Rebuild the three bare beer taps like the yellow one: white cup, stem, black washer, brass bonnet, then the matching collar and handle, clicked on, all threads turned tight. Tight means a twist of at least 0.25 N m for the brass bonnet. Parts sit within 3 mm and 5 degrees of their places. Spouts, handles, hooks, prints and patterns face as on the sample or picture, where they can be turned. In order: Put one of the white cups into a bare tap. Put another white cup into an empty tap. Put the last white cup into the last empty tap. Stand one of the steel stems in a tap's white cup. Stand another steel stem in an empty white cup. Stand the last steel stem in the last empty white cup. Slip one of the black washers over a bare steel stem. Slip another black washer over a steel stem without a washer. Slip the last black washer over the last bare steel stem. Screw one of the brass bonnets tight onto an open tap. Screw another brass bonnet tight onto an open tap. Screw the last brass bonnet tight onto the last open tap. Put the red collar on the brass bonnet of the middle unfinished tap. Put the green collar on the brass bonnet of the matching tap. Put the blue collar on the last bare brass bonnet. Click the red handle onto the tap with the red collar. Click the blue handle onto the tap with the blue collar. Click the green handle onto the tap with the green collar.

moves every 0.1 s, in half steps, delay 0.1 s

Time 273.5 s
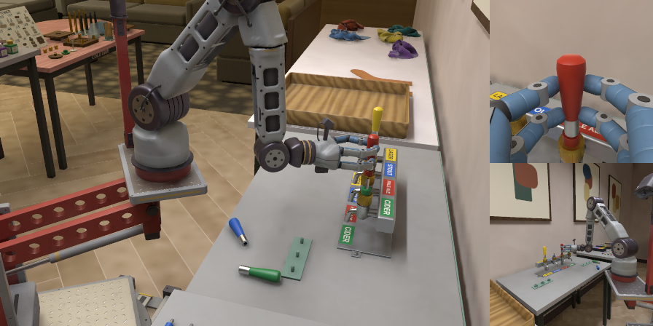C526 R580624524598506517518499402018t519484645i518517646m482513644r482486644e503528523

R501524502
hold
hold
R500512500
R500504500
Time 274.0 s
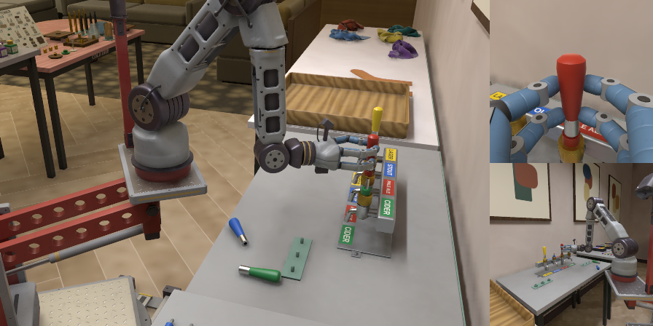C526 R580624524598506517518499402018t519484645i518517646m482513644r482486644e502528523

R501498502
R501494502
hold
hold
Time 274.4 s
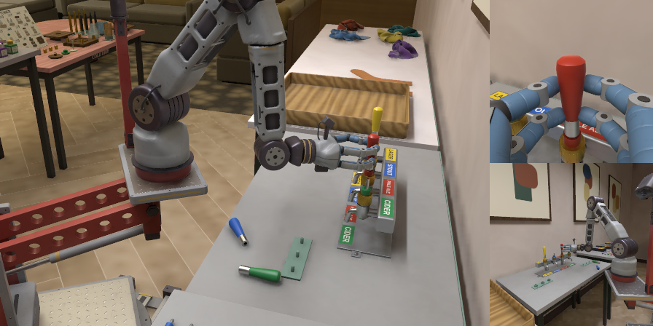C526 R580624524598508517517499402018t518483645i518517646m482514644r482486644e501527524

Rt500524488i500464480m500469482r500531482
Rt500508497i500486496m500488496r500512496
Rt500499500i500500501m500500501r500500501
Ri500501500m500501500r500499500
hold
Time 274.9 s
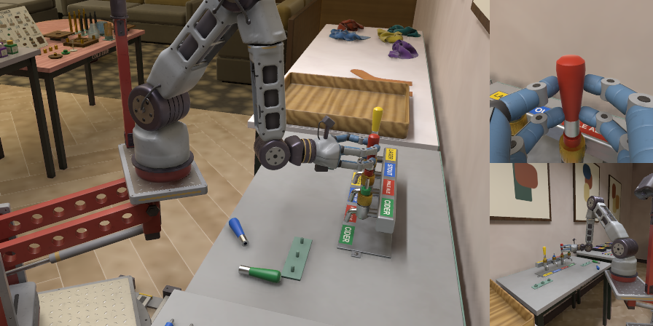C526 R580624524598508517517499402021t518482646i518518647m482515645r482485645e501526524

Rt500500499i500500499m500500499r500500499
Rt500498499i500501499m500502499r500498499
Rt500492500i500507499m500509500r500492500
Rt500487501i500512500m500516501r500485501
